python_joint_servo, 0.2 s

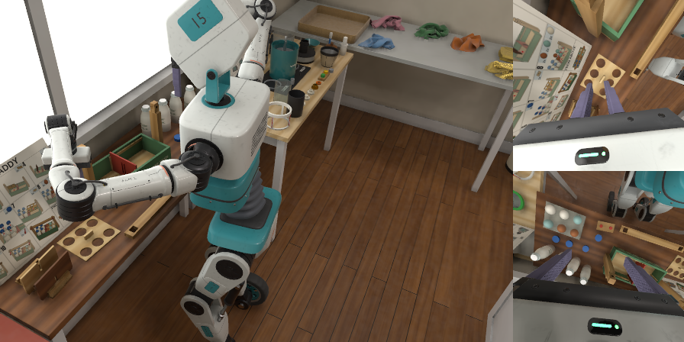R joints -3 127 29 123 -47 88 -137, 310 -291 322, 0 0 -100, 0 100 0, 128. L joints 100 53 -93 105 -83 93 -12, 451 251 183, 0 -1 -100, -90 -44 0, 28. Torso joints 362. Base. Camera -339 1110 1184, 18 -75 -64, -96 -29 6
right.servo_j([-0.058, 2.209, 0.510, 2.142, -0.818, 1.533, -2.395])
right.gripper.move(0.128)
left.servo_j([1.754, 0.924, -1.630, 1.829, -1.441, 1.620, -0.205])
left.gripper.move(0.028)
torso.move(0.362)
base.move(0.000, 0.000, 0.000)

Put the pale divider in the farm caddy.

left.servo_j([1.717, 1.056, -1.633, 1.811, -1.494, 1.616, -0.530])
